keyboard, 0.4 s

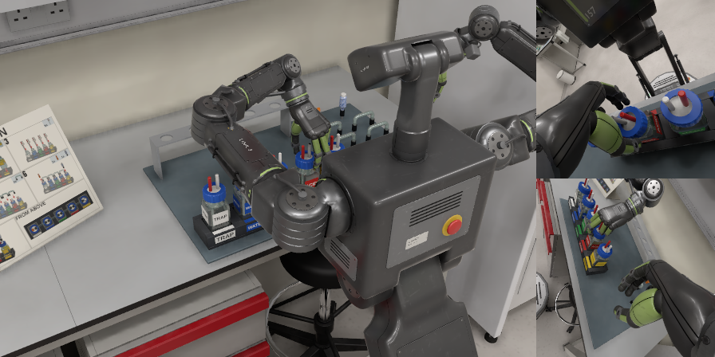R 367 754 1324, -1 100 0, -97 -1 26, 24, tips 15 27 124, 24 66 125, 6 66 126, -10 40 66, -22 39 60. L 85 888 1267, -1 100 0, -67 -1 74, 61, tips 15 -9 124, 24 -85 125, 6 -85 126, -10 -41 65, -22 -39 59. Base. Camera 1038, -1 60 80, 100 2 0

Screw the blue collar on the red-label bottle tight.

L> r5 w1 q49 ring 0 1 1
